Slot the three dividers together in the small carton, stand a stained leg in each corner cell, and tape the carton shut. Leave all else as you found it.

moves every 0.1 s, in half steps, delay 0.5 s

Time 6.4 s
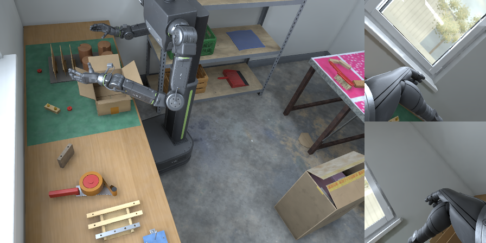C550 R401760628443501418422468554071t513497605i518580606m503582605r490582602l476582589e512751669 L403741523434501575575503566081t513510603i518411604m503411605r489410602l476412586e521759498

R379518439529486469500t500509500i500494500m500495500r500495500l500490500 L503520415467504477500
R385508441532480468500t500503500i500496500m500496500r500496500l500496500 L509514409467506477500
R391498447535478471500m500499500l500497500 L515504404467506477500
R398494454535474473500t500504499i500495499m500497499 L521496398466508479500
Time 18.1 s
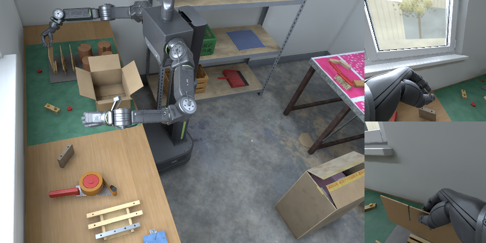C550 R326787625521577439406500467000t512533604i517544604m504544604r490558602l477559592e412745667 L428743452465574557593520531007t517471605i518451605m503451605r489450602l477443592e531734465

R503434502e496436495 L502434501e496438499
R504436501e496436495 L502436501e496438499
R503436499e496438495 L502436501e496438499
R503438499e496440492 L503440502e496440499
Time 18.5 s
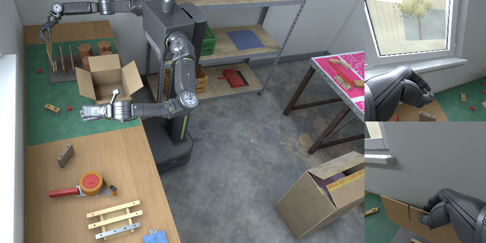C550 R326778625521577439406500467000t512533604i517544604m504544604r490558602l477559592e412735667 L428734452465574557593520531007t517471605i518451605m503451605r489450602l477443592e531724465

R503438499e496440492 L504438501e496440499
R504440501e496438492 L504440501e496440499
R504442501e496438492 L502444501e496440499
R503452502e495444489 L502452501e496446499
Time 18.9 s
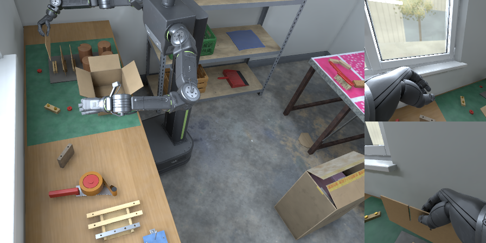C550 R326767625521577439406500467000t512533604i517544604m504544604r490558602l477559592e412725667 L428723452465574557593520531007t517471605i518451605m503451605r489450602l477443592e531714465

R503462502e494458491 L502464501e497460498
L503478502
R503488499
hold
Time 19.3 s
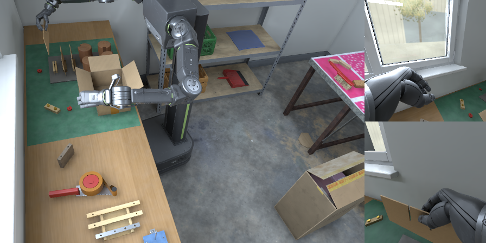C550 R326759625521577439406500467000t512533604i517544604m504544604r490558602l477559592e412715667 L429715452465574557593520531007t517471605i518451605m503451605r489450602l477443592e531704465

hold
L503496499
hold
hold
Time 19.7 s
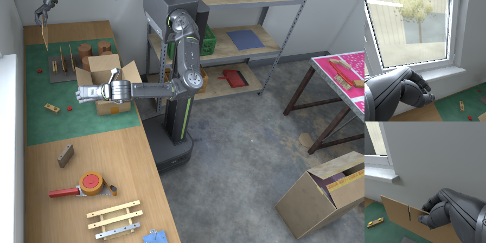C550 R326754625521577439405500467000t512533604i517544604m504544604r490558602l477559592e412710666 L428710452465574557593520531007t517471605i518451605m503451605r489450602l477443592e531699466

R512498496 L504500505
R521498490500498500500 L508506510
R541498479 L511514520499500497500
R563500468 L517520529498500496500
R588500453 L522530542497500493500
R607502443502498501500 L530540552496500492500
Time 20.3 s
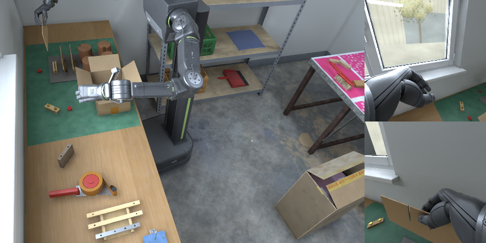C550 R327753625521577439405499467000t512533604i517544604m504544604r490558602l477559592e413710667 L428709452465574557593520531007t517471605i518451605m503451605r489450602l477443592e531699466

R620504435 L533550561496500492500
R626504429 L536556568497498491500
R630504427 L537560574497500491500
R629504426497498501500 L538562575495500489500
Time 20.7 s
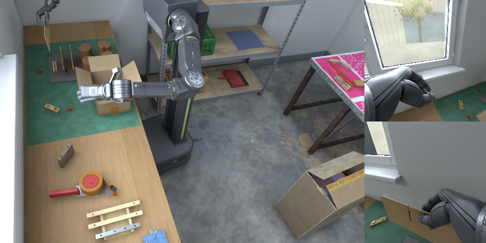C550 R334754620521577440406499467000t512533604i517544604m504544604r490558602l477559592e418711675 L430712456466575557593519531007t517471605i518451605m503451605r489450602l477443592e535698466

R630504427 L540562576495500489500
R629504429499496502500 L540562576495500489500
R629504429 L539562578495500489500
R630504427 L539562578496500488500
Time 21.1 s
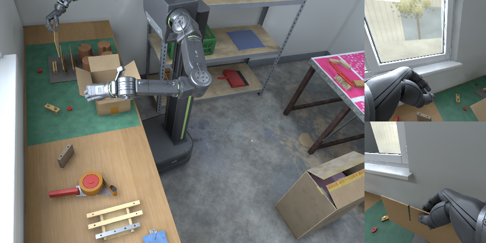C550 R352755610520578441406499467000t512533604i517544604m504544604r490558602l477559592e425705686 L435721466469578555594515532007t517471605i518451605m503451605r489450602l477443592e543696467

R627504427 L539562578496500488500
R626502429499498502500e516544494 L539562578495500489500
R624502430 L537562577495500489500
R624502430 L536562578497500491500
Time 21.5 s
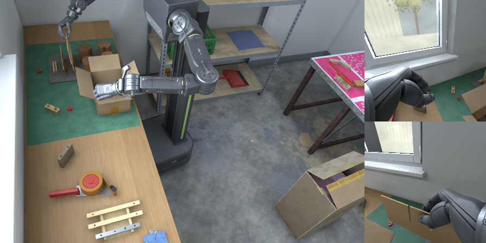C550 R370756600520578441406498466000t512533604i517544604m504544604r490558602l477559592e428701690 L441730476473581552594511532007t517471605i518451605m503451605r489450602l477443592e549693468

R622502431499498502500 L531564579497500491500
R622504431 L525566580496498492500
R617512435501498503500 L515566581497498493500
R610524439 L508564581
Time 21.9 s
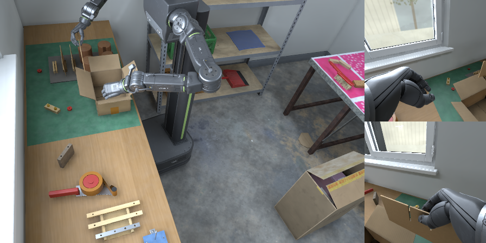C550 R392757587521579442407498464000t512533604i517544604m504544604r490558602l477559592e431707690 L447742490479584550595505532007t517471605i518451605m503451605r489450602l477443592e552691469

R593544450 L500562575498500496500
R574560459 L496556570
R556570471e546556468 L491548559
R541572479 L490540549
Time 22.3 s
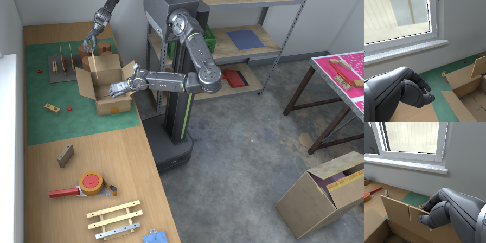C550 R411758576520579442407497464000t512533604i517544604m504544604r490558602l477559592e436721685 L451752502483586548595501532007t517471605i518451605m503451605r489450602l477443592e551696469

R528562488 L492528536
R519546494 L495518525
R511528498 L497510515
hold
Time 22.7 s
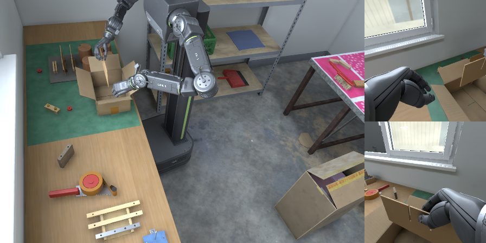C550 R424766569520579442407497464000t512533604i517544604m504544604r490558602l477559592e444735678 L451762513484587548595500532007t517471605i518451605m503451605r489450602l477443592e548707471

hold
R502500501
hold
hold
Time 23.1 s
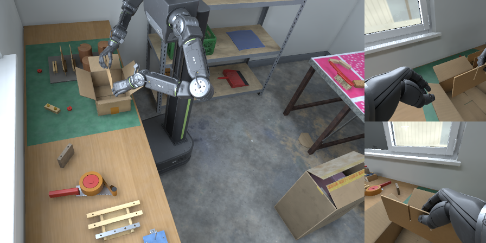C550 R428774567520579442407497463000t512533604i517544604m504544604r490558602l477559592e448738676 L450765517484587547595500532007t517471605i518451605m503451605r489450602l477443592e546713473

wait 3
R499498502
hold
hold
R501500503
hold
hold
R501504503 L499502509
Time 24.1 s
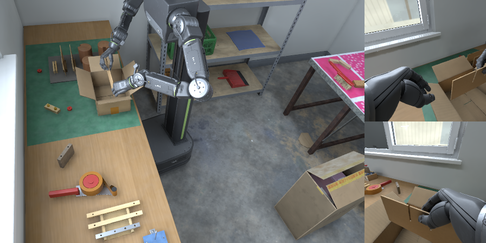C550 R428775567520579442407497463000t512533604i517544604m504544604r490558602l477559592e449739676 L450766518484587547595500532007t517471605i518451605m503451605r489450602l477443592e546714474

R499512504 L494508515
R499528504 L486518531
R501544503 L476528549e468554522
R501562503 L466542571
R502578501 L457552587
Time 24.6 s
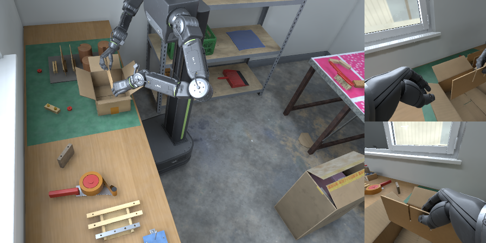C550 R427776567520579442407497463000t512533604i517544604m504544604r490558602l477559592e449739676 L449766518484587547595500532007t517471605i518451605m503451605r489450602l477443592e546714474

R501590503 L451562603
R502596501e530526477 L447566609
R503596502e530526474 L447572612
R503594502e529526472 L450578604
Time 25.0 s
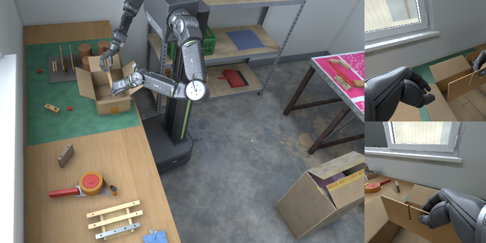C550 R427783567520579442407497463000t512533604i517544604m504544604r490558602l477559592e451740676 L445771526484587548595500532007t517471605i518451605m503451605r489450602l477443592e542721477

R503582502e526524472 L461588585
R502570501502502501500e523520474 L473596564
R502552501 L485600543
R503536499 L494598527
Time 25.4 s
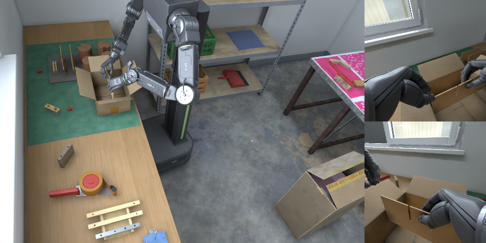C550 R427798567520579442407497463000t512533604i517544604m504544604r490558602l477559592e455744672 L437782543484587548595500532007t517471605i518451605m503451605r489450602l477443592e532738489

L499586516
L500570507
L502550504
L502536501
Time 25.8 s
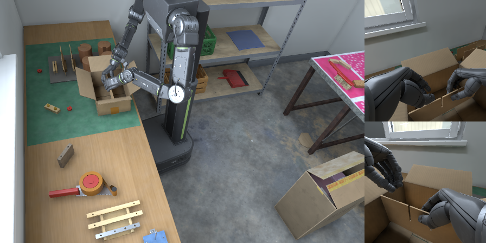C550 R427809567520579442407497464000t512533604i517544604m504544604r490558602l477559592e459747668 L432797553484587548595500532007t517471605i518451605m503451605r489450602l477443592e526747501

R502502501 L502520501
hold
hold
hold
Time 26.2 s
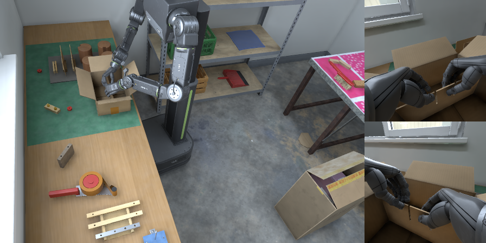C550 R427811567519579442407497464000t512533604i517544604m504544604r490558602l477559592e460748667 L432808554484587548595500532007t517471605i518451605m503451605r489450602l477443592e525750507

hold
hold
hold
L500500500
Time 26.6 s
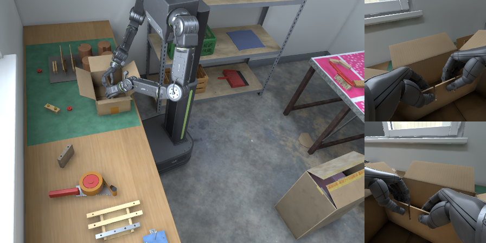C550 R427811567519579442407497464000t513533604i517544604m504544604r490558602l477559592e460748667 L432810554484587547595500532007t517471605i518451605m503451605r489450602l477443592e525751508

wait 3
Rt497493500i500507500m500507500
Rt497485499i499507501m501508500
Rt498486498i498507500m501508499
Rt498489499i500507499m500509500
Rt499499500i501506500m499506501 L503498499
Rt499503501
Rm499501501
Ri501501501
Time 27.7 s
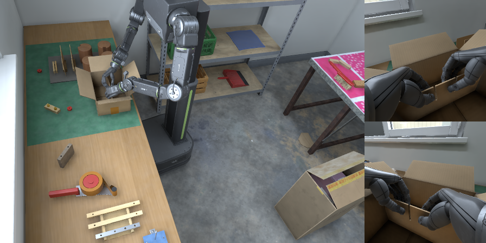C550 R427811567519579442407497464013t510524604i516550604m505550604r490558602l477559592e460748667 L431810554484587547595500532007t517471605i518451605m503451605r489450602l477443592e525751508

Ri501500501
hold
hold
hold
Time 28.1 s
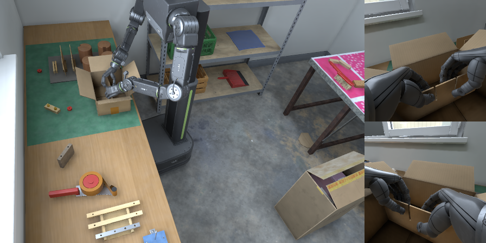C550 R427811567519579442407497464023t509521604i517556604m504557605r490558602l477559592e460748667 L432810554484587547595500532007t517471605i518451605m503451605r489450602l477443592e525751508

hold
R502488501
R502476501
R502452501
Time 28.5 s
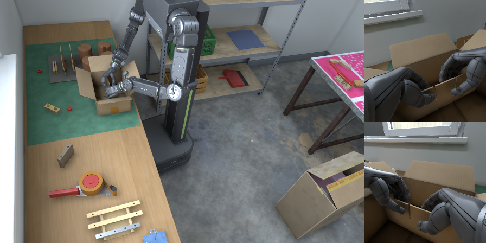C550 R427811567519579442407497464022t509522604i518557605m503557605r490558602l477559592e460748667 L431810554484587547595500532007t517471605i518451605m503451605r489450602l477443592e525751508

R503430499
R503406499
R502390501e462468534
R493380510502500501500e451460536
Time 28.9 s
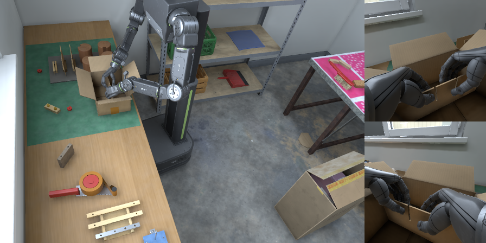C550 R427810567519579442407497464022t509522604i518556605m503557605r490558602l477559592e460747668 L432810554484587547595500532007t517471605i518451605m503451605r489450602l477443592e525751508

R481382521505500503500e443450541
R459402542511500505500
R437428563517500504500
R418458580523500506500
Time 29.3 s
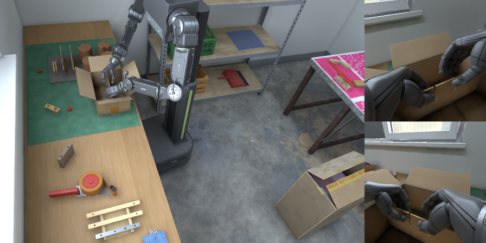C550 R427797567519579442407497464022t509522604i518556605m503557605r490558602l477559592e456744672 L432810554484587547595500532007t517471605i518451605m503451605r489450602l477443592e525751508

R408478592524502507500
R403492596526502508500
R400498596528502509500
R400500596528502509500
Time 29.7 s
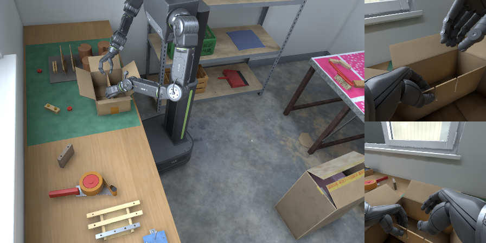C550 R421781573517583446407496464022t509522604i518556605m503557605r490558602l477559592e447735679 L431810554484587547595500532007t517471605i518451605m503451605r489450602l477443592e525751508

R399500598528502509500
R400498596528502509500
R400500596528504509500
R400500596528504509500
